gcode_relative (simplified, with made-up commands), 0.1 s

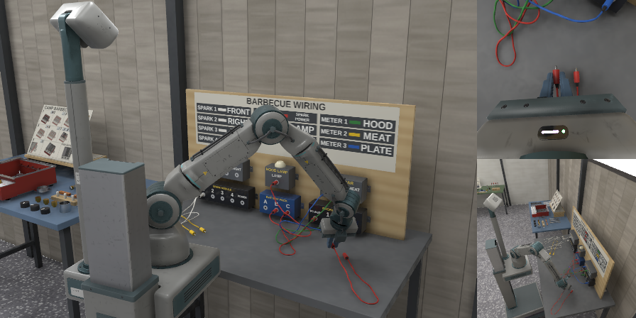R 450 -410 59, 46 27 -84, 50 -87 -1, 12. Camera -1039 -737 773, 88 39 -27, 41 -91 -2

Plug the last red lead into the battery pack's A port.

G91 G1 X4.7 Y13.6 Z23.8 A-0.3 B1.1 C-1.9 S0.1
